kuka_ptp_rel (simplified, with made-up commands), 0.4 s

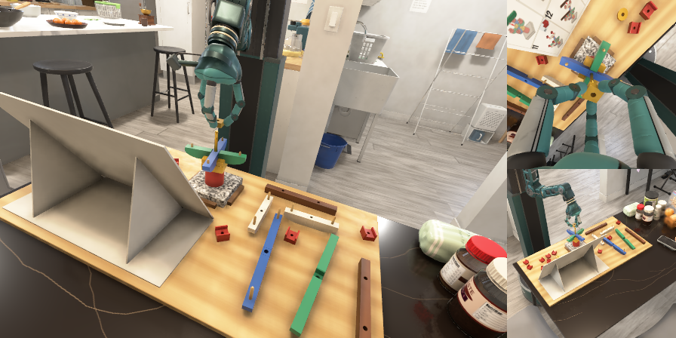R joints -19 -8 122 -10 -75 -167, 382 84 217, 1 -1 -100, -100 -9 -1, 25, tips 0 -17 151, 18 11 152, -21 12 152. Torso joints 831. Base. Camera 888 321 444, -82 -21 -54, -32 94 12

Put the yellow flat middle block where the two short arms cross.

PTP_REL {A1 0.54, A2 -0.23, A3 -0.95, A4 1.50, A5 1.75, A6 -2.23}
GRIP(9.8)
